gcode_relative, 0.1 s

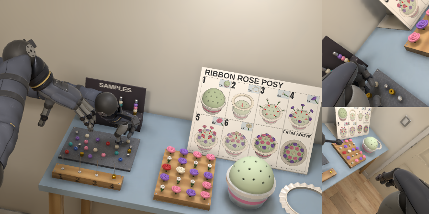R 502 -127 362, 0 0 -100, 100 0 0, 96, tips 15 -12 123, 21 106 124, 4 106 125, -13 107 122, -28 104 102. L 714 195 46, 0 0 -100, -68 -73 0, 9, tips 18 -30 107, 18 -64 108, 6 -43 74, -10 -40 66, -21 -39 60. Camera 459 -1225 1162, 21 81 -56, 98 -17 11

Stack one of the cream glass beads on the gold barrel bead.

T2 G91 G1 X2.5 Y8.5 Z-3.3 A-0.3 B0.2 C1.5 S8.9
